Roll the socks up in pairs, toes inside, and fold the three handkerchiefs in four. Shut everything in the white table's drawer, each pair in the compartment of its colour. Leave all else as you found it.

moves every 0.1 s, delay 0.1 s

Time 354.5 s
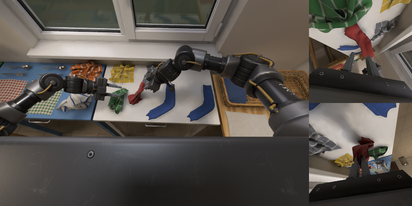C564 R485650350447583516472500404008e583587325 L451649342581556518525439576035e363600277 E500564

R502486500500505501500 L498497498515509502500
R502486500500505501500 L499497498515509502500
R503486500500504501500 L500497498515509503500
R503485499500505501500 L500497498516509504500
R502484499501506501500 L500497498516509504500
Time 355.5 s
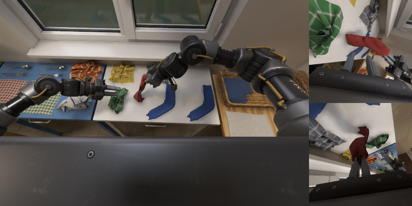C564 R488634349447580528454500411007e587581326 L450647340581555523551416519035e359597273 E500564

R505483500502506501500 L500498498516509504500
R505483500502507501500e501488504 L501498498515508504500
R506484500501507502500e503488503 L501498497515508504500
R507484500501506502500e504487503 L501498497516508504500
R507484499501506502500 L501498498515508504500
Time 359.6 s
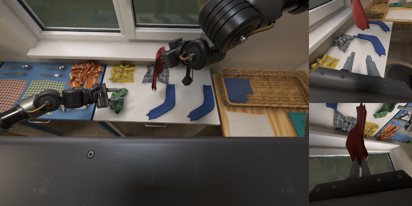C564 R507591349458565564416500445007e587524330 L456643334578550538523534409035e355595268 E500564

L509495496497494497506
L514493495496491496500
L517492495495488495503
L519493495494487495500
L520493496493487495503
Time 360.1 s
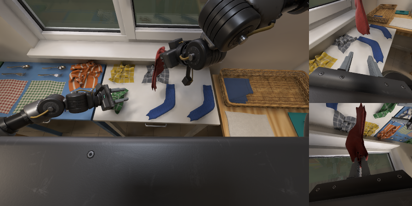C564 R507591349458565564416500445007e587524330 L462640332575548546539525411044e357598266 E500564

L521494497494488495500
L522494498494488494503
L522495498494488494500
L523495499494487495500
L525494500496487496500
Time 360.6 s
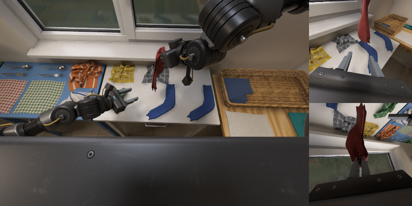C564 R507591349458565564416500445007e587524330 L473637331568547556558511419050e366609265 E500564

L527494502498487496503
L529495503499487495500
L528496503498487496500e556540476
L517497502499491498500e533520493
L506499500e502498515
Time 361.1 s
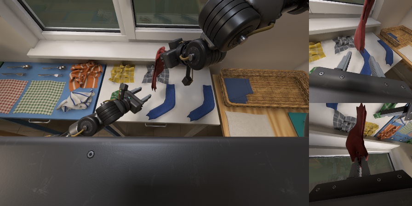C564 R507592349458565564416500445007e587525330 L488634332557545569577501436053e389629259 E500564

Le487487527
Le486483530
Le488482531
Le490482532
Le493482532
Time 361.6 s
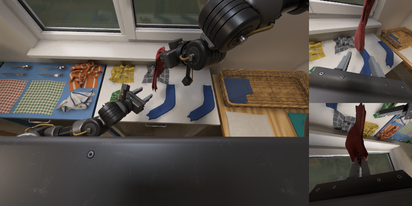C564 R507592349458565564416500445007e587525330 L489634332556545570578501437053e386624271 E500564

Le496481532
Le498481531
Le500481531
Le503481531
Le506481531
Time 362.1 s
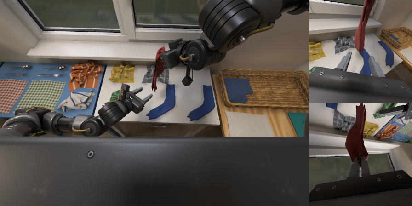C564 R507592349458565564416500445007e587525330 L488634332556544570578501437053e384614288 E500564

Le508481530
Le511481530
L501500500500500500503e514483528
L509498503499495499500e525508511
L518497506498490497500e544531497
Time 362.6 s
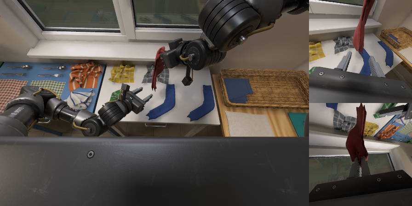C564 R507592349458565564416500445007e587524330 L489634332555544571578501438054e389603303 E500564

L522501509498490497500e544530494
L520505514499492498500e530519495
L514508521e512500505
L509512525e499483517
L504511523e495479518
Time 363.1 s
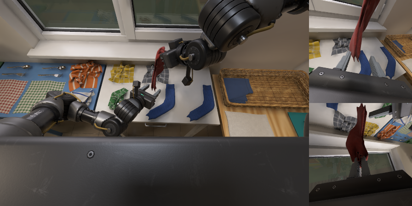C564 R506591349458565564416500445007e586524331 L498636340547544576586497449056e404612304 E500564

L502509517e495483513
L501505508e497490507
L500501502500500500500
hold
hold
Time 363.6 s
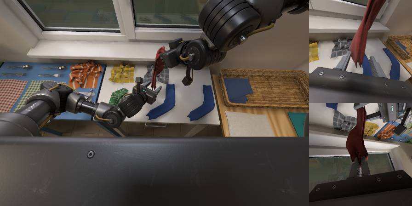C564 R506591349458565564416500445007e587524330 L499639346547544576586497449056e403606310 E500564

hold
hold
hold
hold
hold
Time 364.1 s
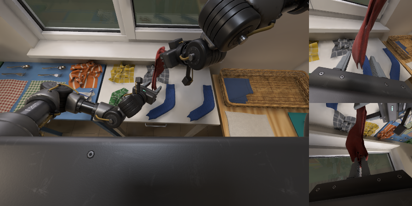C564 R507591349458565564416500445007e587524330 L499639346547544576586497449056e403606309 E500564

hold
hold
hold
hold
hold
hold
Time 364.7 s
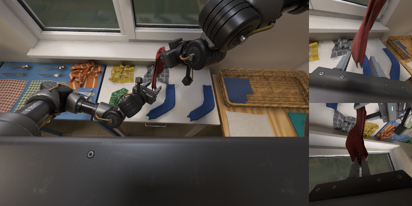C564 R507591349458565564416500445007e587524330 L499639346547544576586497449056e403606309 E500564

L500500500500500500497
hold
hold
L500500500500500500497
hold
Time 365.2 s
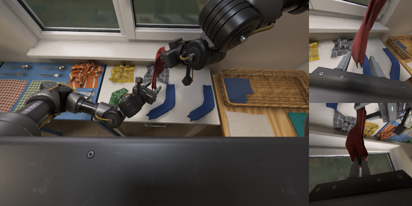C564 R507591349458565564416500445007e587524330 L499639346547544576586497449050e403606310 E500564

L500500500500500500497
hold
L500500500500500500497
hold
L500500499500500500497
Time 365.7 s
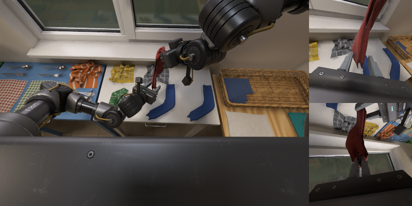C564 R507591349458565564416500445007e587524330 L499639346547544576586496449044e403606310 E500564

hold
L500499500500500500497
R500500500
L500500500500500500497
hold
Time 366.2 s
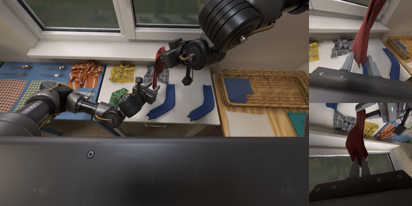C564 R507591349458565564416500445007e587524330 L499639346547544576586496449035e403606310 E500564

L500500500500500500497
hold
L500500500500500500497
hold
L500500500500500500497
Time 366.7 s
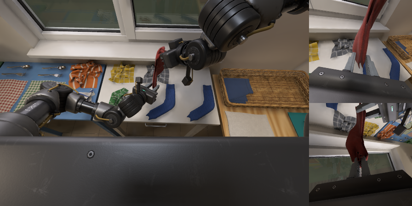C564 R507591349458565564416500445007e587524330 L499639346547544576586496449029e403606310 E500564

hold
L500500499500500500497
hold
L500500500500500500497
hold
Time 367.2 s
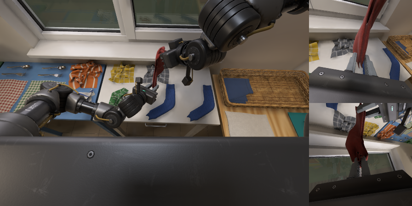C564 R507591349458565564416500445007e587524330 L499639346547544576586496449020e403606309 E500564

L500499500500500500497
hold
L500500500500500500497
hold
L500500500500500500497
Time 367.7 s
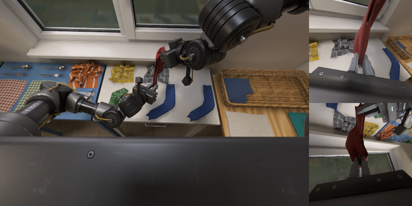C564 R507591349458565564416500445007e587524330 L499639346547544576586496449014e403606310 E500564

hold
L500500499500500500497
hold
L500500500500500500497
hold
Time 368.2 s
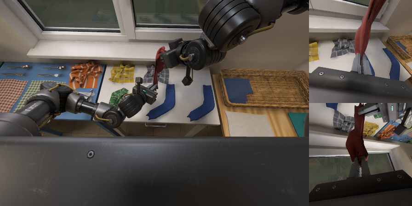C564 R507591349458565564416500445007e587524330 L499639346547544576586496449004e403606309 E500564

hold
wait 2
R505501496501498501500 L497496502502503500506
R511502491502496501500 L493493503504507500500
R515505487502493502500 L491490504505511500500
R516507485502492502500 L490488505506513499500
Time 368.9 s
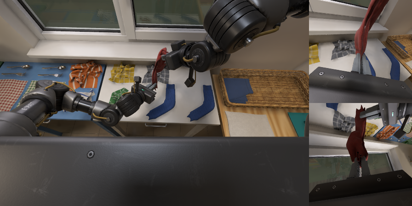C564 R509592347456564563418500443007e591527330 L498638347551542575583498445004e399603310 E500564

R514508487501493502500e538521487 L492489504505512499500
R508508488501494501500e527505487 L495490502504510500500
R504508488501494501500e519477486 L495491501504508500500
R503508489501494501500e511457485 L495491501504508499500
R504506492501495501500e503455487 L497491501504508499500
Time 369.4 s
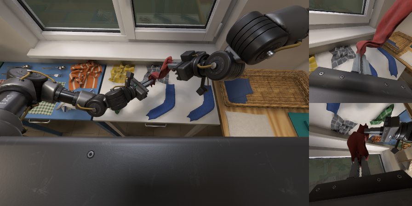C564 R514597340446561558426500433007e607531323 L494633349565535568571503430004e387590312 E500564

R505505494502495502500e501473491 L499490500504508499500
R504507494502494502500e509499494 L500489500504508499500
R502513490502492503500e531540493 L501486500505509497500
R499518485502489505500e548574485 L502481500507510495500
R500523482503487506500e550586476 L503477499508511493500
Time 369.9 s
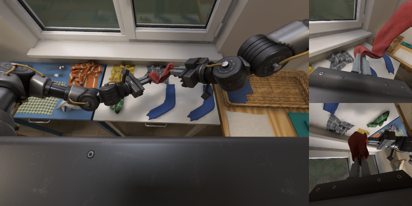C564 R516601336439557554434500425007e613525319 L493627349575528560560507421004e383583313 E500564

R500526482504487505500e539577471 L502475499508511493500
R499528483504488505500e527562472 L501475498509511493500
R497529485504487505500 L500476498509511492500
R497528489504487505500 L500477498508511492500
R498526492503487506500 L501479498508511493500
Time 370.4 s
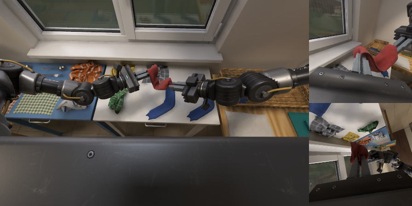C564 R515615327423548542452500412007e630561307 L494614348588509546545514412004e378578312 E500564

R499523495502487507500 L503481497508509492500
R498521497502486507500 L504482496507507491500e503503501
R497519500502486508500 L505484493506506490500e506505503
R497518502502486508500 L505485492506506490500e507508502
R498517503502487508500 L506487492506506490500
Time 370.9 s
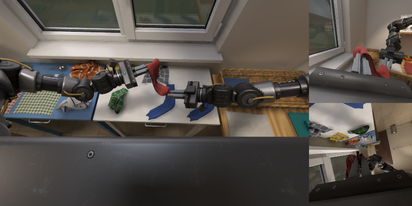C564 R514626325411538525473500404007e631571303 L495605347594492533534520408004e378578313 E500564

R499517503502487508516 L506487491506506490500
R502517503501487508500 L505490491505505492500
R507517505500487508536 L504492491504504494500
R513518506500487509500 L502493492503504495500
R518517507500488509523 L502495493502503495500
